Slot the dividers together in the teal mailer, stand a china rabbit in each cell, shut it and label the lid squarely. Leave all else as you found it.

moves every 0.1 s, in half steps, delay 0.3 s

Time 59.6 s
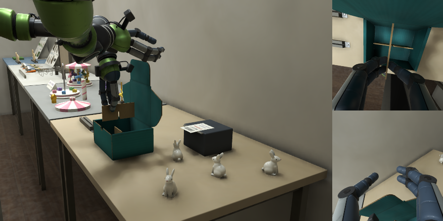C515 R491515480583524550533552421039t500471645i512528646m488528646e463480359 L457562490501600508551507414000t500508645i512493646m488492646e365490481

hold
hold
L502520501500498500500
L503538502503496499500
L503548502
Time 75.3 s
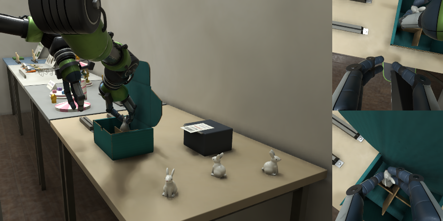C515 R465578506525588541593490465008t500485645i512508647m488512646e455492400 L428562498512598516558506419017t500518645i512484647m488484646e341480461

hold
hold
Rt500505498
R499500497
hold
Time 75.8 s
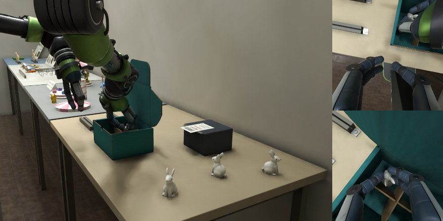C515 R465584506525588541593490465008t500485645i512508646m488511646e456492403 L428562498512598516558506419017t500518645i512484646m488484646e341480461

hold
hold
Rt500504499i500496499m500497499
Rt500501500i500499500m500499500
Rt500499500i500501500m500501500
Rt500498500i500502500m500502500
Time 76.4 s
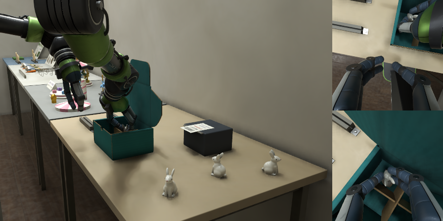C515 R465584506525588541593490465008t500485645i512508646m488511646e456492403 L428562498512598516558506419017t500518645i512484646m488484646e341480461

Rt500497500i500504500m500504500
Rt500497500
R500500500
Rt500501500i500505500
Rm500501500
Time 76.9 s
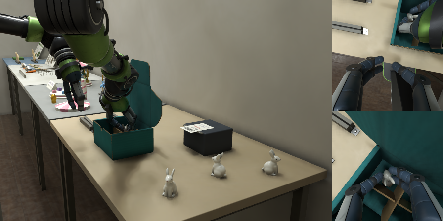C515 R465584506525588541593490465014t500481646i512512647m488515646e456492402 L428562498512598516558506419017t500518645i512484646m488484646e341480461

Rt500501500m500501500
hold
hold
hold
hold
R500498500t500498500i500502500m500502500
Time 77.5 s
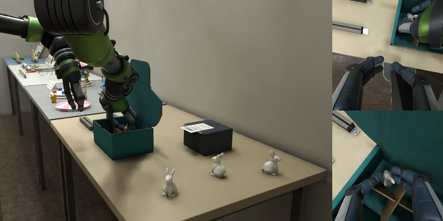C515 R465584506525588541593490465017t500482646i512517647m488517647e456492403 L428562498512598516558506419017t500518645i512484646m488484646e341480461

R500490500
R500482500t500497500i500504500m500504500
R499474497
R499468497i500503500m500502500
R495450494i500502500
R489432488500502500500 L501500503
R486414468501510498500 L506504519
R489408442503522495500i500499500 L514510539501500503500
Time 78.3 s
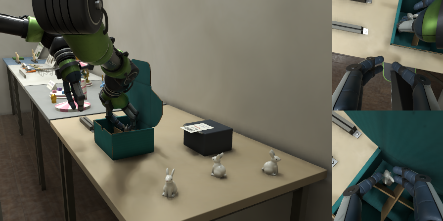C515 R465580506525588541593490465024t500479646i512520647m488520647e455492400 L428562498512598516558506419017t500518645i512484646m488484646e341480461

R505410416505532493500 L528518565
R523416399503538492500 L536522585501502506500
R543424391503540492500 L543524603503502507500
R556430390504542491500 L543524610505502506500
R568436394504544491500 L539524609504498501500
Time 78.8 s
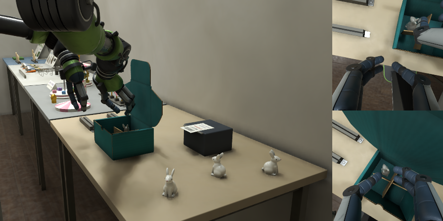C515 R464563496532587539588489453024t500479646i512521647m488520647e454489381 L431564505511598516558506419017t500518645i512484646m488484646e351484461

R576442400501546491500 L531522604505496493500
R588448408501548491500 L520516584502496489500
R595456415501550491500 L512512564502496487500
R603466425500552493500 L504506537
R607476436502552494500
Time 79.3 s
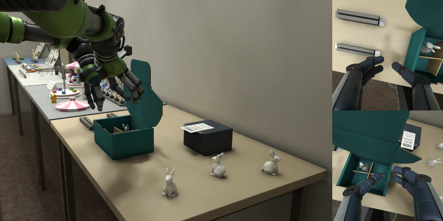C515 R477549474546584528569486429024t500479646i512520647m488520647e448481362 L439570527510598518558508419017t500518645i512484646m488484646e368490470

R612486446501552496500
R617496454499550497500 L500500500
R623504463500550500500
R628514469500550500500
R632522477503550502500
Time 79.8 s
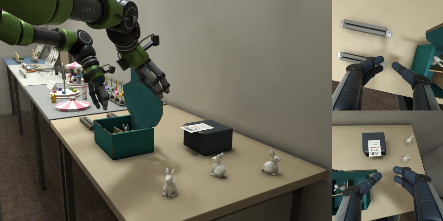C515 R499543459556582510538485409024t500479646i512520647m488520647e433480364 L440571533515597518560506420017t500518645i512484646m488484646e371490472

R635532481504550505500
R637540485504550508500
R637548488508548510500
R636556489510546510500
R633562490514544512500
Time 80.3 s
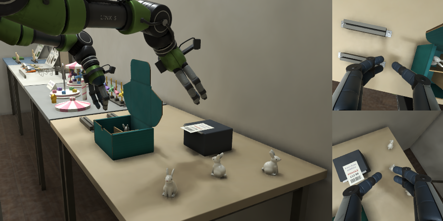C515 R525546453554583491504487401024t500479646i512520647m488520647e434487385 L440571533515597518560506420017t500518645i512484646m488484646e371490472

R628568486518542512500
R622574482523538516500t500498500i500502500m500502500
R612578475529536515500
R600578472531532514500t500496500i500504500m500504500
R577568473529526510500t500496500i500504500m500504500
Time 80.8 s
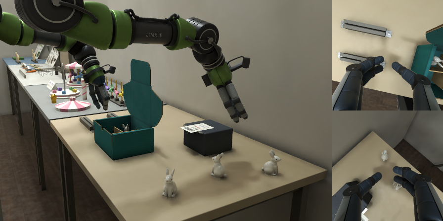C515 R553559451542589483473494404024t500479646i512520647m488520647e453492402 L440571533515597518560506420017t500518645i512484646m488484646e371490472

R552552477527520507500
R527532485518512502500
hold
hold
hold
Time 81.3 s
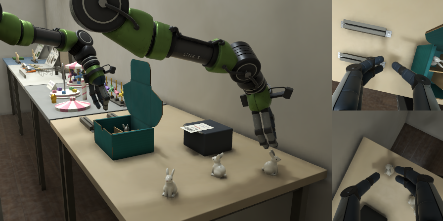C515 R570574446531595495454510412034t500474646i512525647m488525647e469491408 L440571533515597518560506420017t500518645i512484646m488484646e371490472

hold
hold
hold
R498512499500502500500
R497524501
R500536500
